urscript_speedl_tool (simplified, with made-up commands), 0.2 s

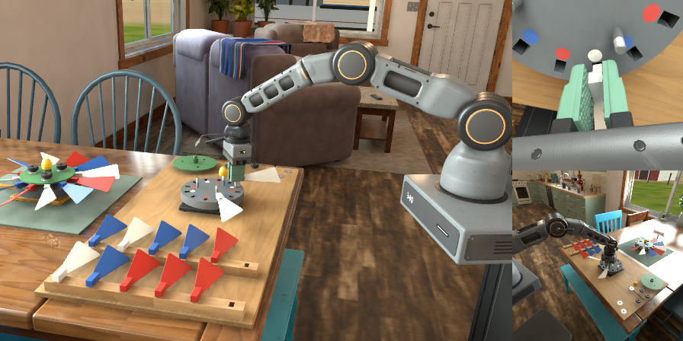R -36 502 1297, -1 100 1, -33 -1 94, 13. Base. Camera 1353, 1 35 94, 100 -4 0

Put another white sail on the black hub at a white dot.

speedl(in_tool([0.000, 0.001, 0.022, 0.00, 0.00, 0.00]), a=5)
rq_move(255)
set_base([0.000, 0.000, 0.00])
